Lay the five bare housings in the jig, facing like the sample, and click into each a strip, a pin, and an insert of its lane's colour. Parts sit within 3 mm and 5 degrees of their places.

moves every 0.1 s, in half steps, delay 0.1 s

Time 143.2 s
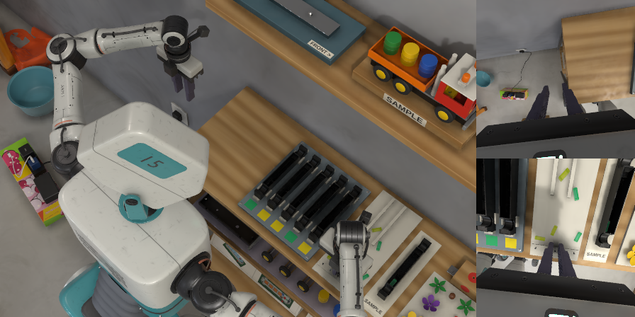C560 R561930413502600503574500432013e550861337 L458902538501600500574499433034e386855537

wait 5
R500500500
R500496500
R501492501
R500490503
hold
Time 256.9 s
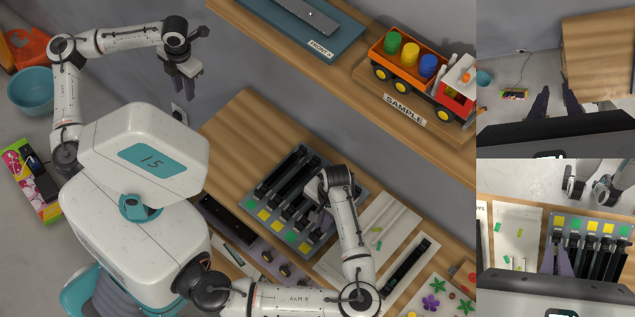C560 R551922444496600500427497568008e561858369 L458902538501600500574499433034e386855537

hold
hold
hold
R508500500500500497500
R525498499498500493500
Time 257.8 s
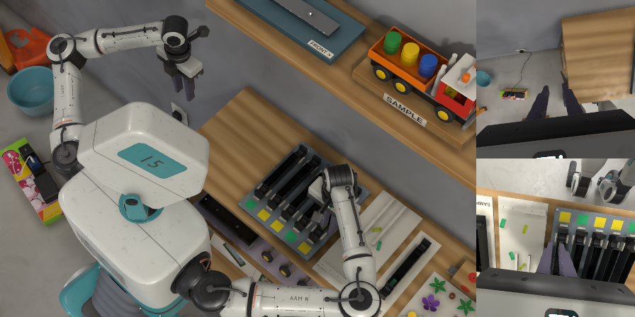C560 R555924444500600500427500568016e561858369 L458902538501600500574499433034e386855537

R500514500
R500512500
R500512500
R500512500
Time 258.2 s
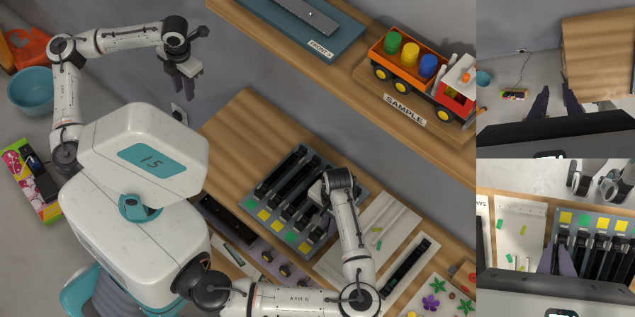C560 R555926443500600500427500568016e561859369 L458902538501600500574499433034e386855537

hold
hold
R500480500
R503450494500502500500e497476494
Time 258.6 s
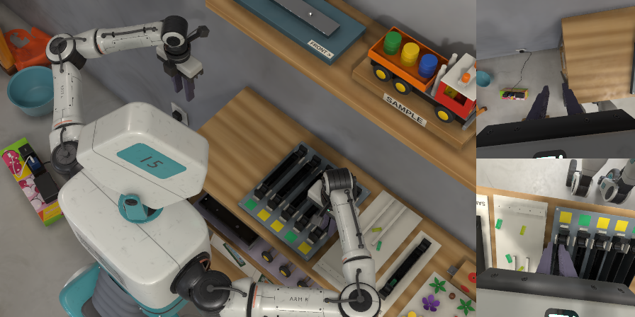C560 R555926443500600500426500568016e561859369 L458902538501600500574499433034e386855537

R519446468501508499500e492474465
R534464438500514500500e488490440
R542482424499518501500
R546494422500520500500
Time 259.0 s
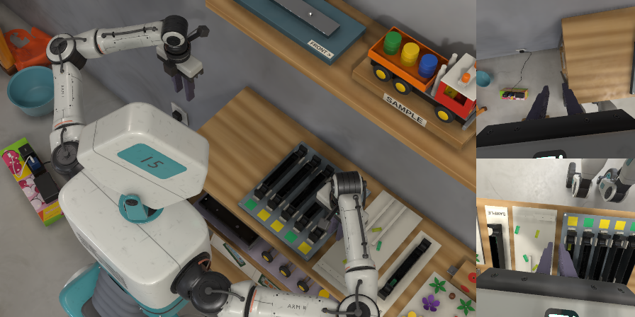C560 R560917434500600500432500573016e559856361 L458902538501600500574499433034e386855537

R546500419500520500500
R544504421499520501500
R543514425497518500500
R538526434499516499500
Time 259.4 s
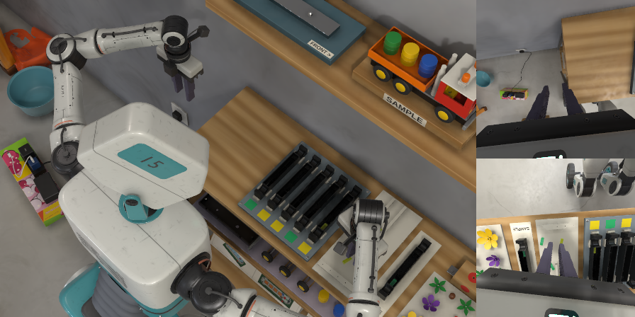C560 R570917417499600500444499583016e555859345 L458902538501600500574499433034e386855537

R521540460
R507546487
R500530500
R500510500500502500500
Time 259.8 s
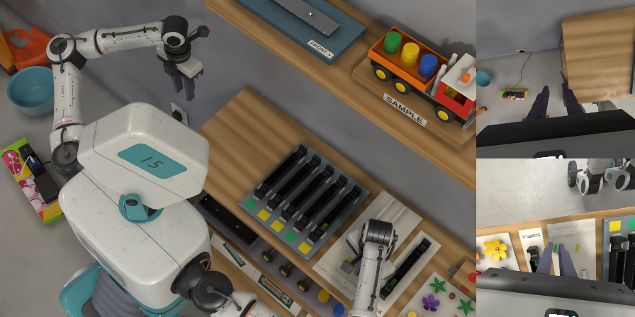C560 R574926409500600500448500586016e551862338 L458902538501600500574499433034e386855537

hold
hold
hold
R501506501
R500512500500502500500
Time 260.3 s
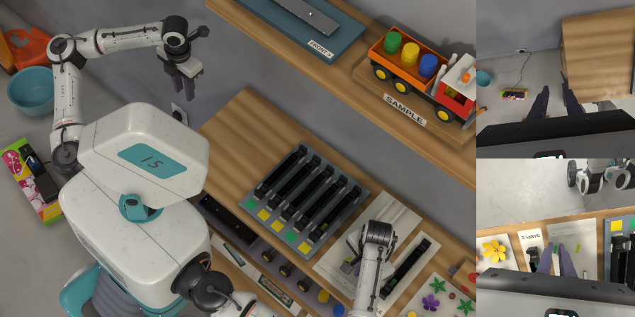C560 R574926409500600500449500586016e551862338 L458902538501600500574499433034e386855537

R500514500
R500512500500502500500
R500508500
hold
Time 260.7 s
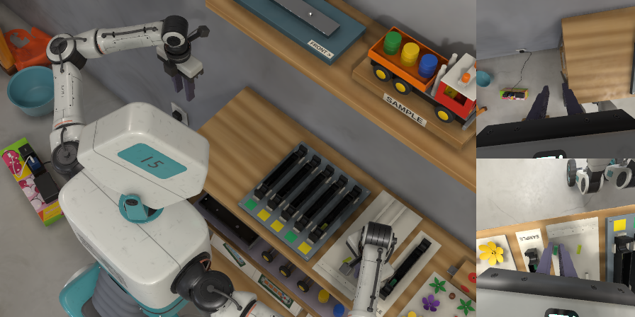C560 R575929409500600500451500587016e551863338 L458902538501600500574499433034e386855537

hold
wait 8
R500500500500500500496
hold
hold
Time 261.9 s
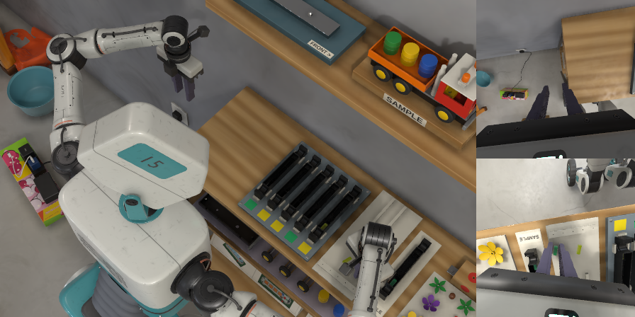C560 R575929409500600500451500587016e551863338 L458902538501600500574499433034e386855537

R500500500500500500497
hold
R500500500500500500497
hold
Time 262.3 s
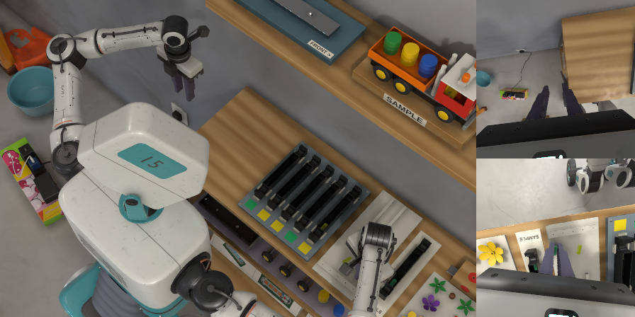C560 R575929409500600500451500587009e551863338 L458902538501600500574499433034e386855537

hold
R500480500
R500446500
R486436517500496500500
R462454549500490500500e518478536
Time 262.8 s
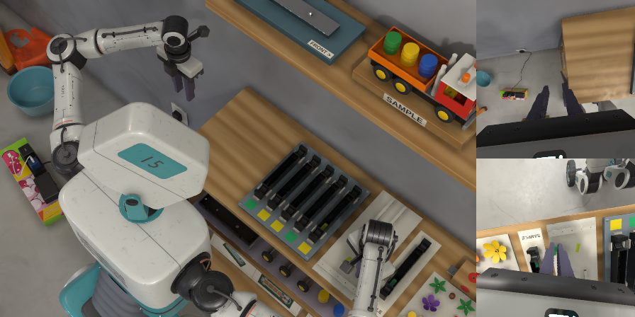C560 R575923409500600500451500587008e551862338 L458902538501600500574500433034e386855537

R444474574499486499500
R439490582499484499500
R437500581499482501500
R437500581501482501500
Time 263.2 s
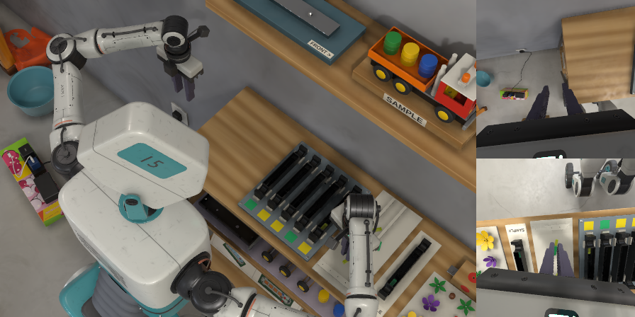C560 R564916424501600500442501582008e556858349 L458902538500600500574500433034e386855537

R437500581501484501500e518484577
R437502581501484501500e512480586
R443508578500484500500
R450518568501486501500
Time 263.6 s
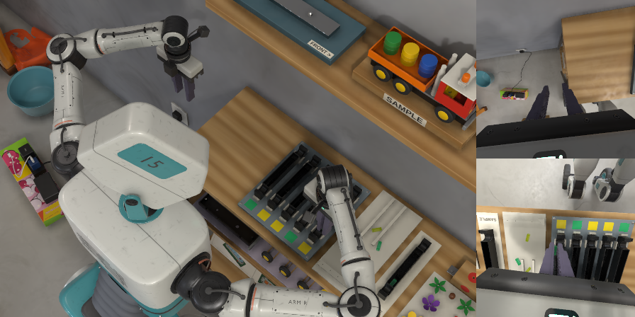C560 R551917439500600499433501574008e560854368 L458902538500600500574500433034e386855537

R465524546501490501500
R484524520
R496518504
hold
